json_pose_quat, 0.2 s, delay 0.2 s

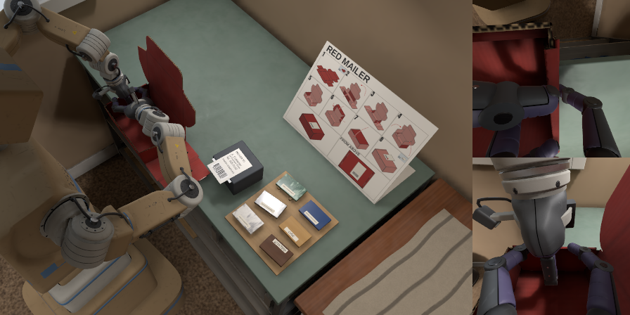R 440 177 847, 18 92 -34, 98 -19 0, 56, tips 0 -37 146, 0 35 146. L 449 183 783, 15 -3 -99, 19 98 0, 9, tips 0 13 145, 0 -12 144. Base. Camera -8 -754 1985, 39 37 -84, 69 -73 0
{"right": {"position": [0.440, 0.177, 0.847], "rotation": [0.366, -0.631, -0.521, -0.444], "gripper": 0.056, "thumb": [0.000, -0.037, 0.146], "index": [0.000, 0.035, 0.146]}, "left": {"position": [0.449, 0.183, 0.783], "rotation": [0.079, 0.096, 0.992, -0.006], "gripper": 0.009, "thumb": [0.000, 0.013, 0.145], "index": [0.000, -0.012, 0.144]}, "base": [0.000, 0.000, 0.000]}

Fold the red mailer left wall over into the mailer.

{"right": {"position": [0.439, 0.175, 0.831], "rotation": [0.358, -0.638, -0.526, -0.433], "gripper": 0.055, "thumb": [0.000, -0.035, 0.146], "index": [0.000, 0.037, 0.148]}, "left": {"position": [0.449, 0.182, 0.781], "rotation": [0.079, 0.096, 0.992, -0.007], "gripper": 0.000, "thumb": [0.000, 0.006, 0.143], "index": [0.000, -0.008, 0.143]}}
